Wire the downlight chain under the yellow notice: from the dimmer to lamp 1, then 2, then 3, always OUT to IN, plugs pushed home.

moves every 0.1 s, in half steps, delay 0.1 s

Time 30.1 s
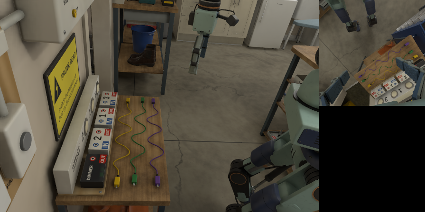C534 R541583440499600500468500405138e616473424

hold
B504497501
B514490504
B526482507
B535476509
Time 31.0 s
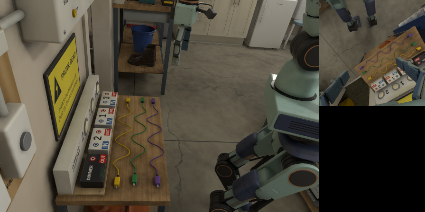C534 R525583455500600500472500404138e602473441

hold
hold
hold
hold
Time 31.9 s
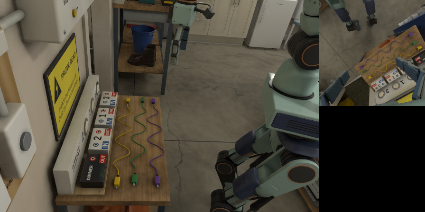C534 R526584455499600500472500404138e601474441

R500534500e502538499
R500542500e500542500
R500550500e496544501
R500552500e496542501
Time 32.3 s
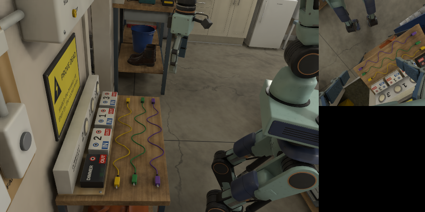C534 R526593455499600500472500404138e601483441

R500546500e498542501
R500540500e500542500
R500540500e502542499
R500542500e500542500
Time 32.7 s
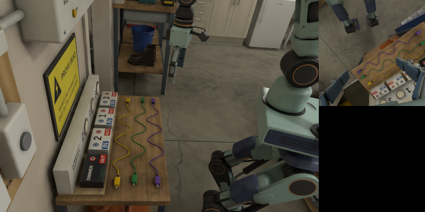C534 R526603455499600500471500404138e601492441

R500542500e500542500
R500540500e502542499
R500540500e502542499
R500542500e500542500
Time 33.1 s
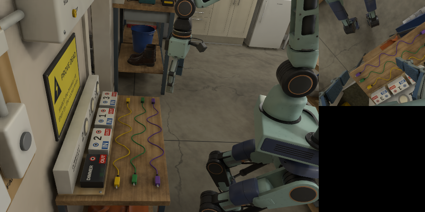C534 R526612455499600500471500404138e601501441

R500544500e500542500
R500544500e500542500
R500540500e502542499
R500540500e502542499
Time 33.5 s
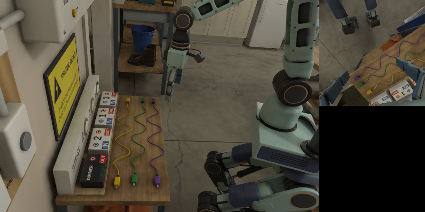C534 R526622455499600500471500404138e601510441

R500544500e500542500
R500542500e500540500
R500538500e502540499
R500540500e502542499
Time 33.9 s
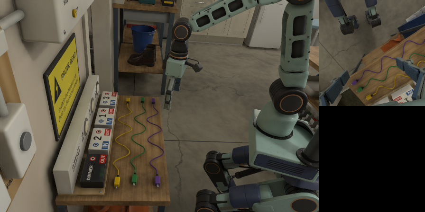C534 R526631455499600500471500404138e601519441

R500542500e500542500
R500538500e503540501
R500528500e506538500
R500518500e506528498
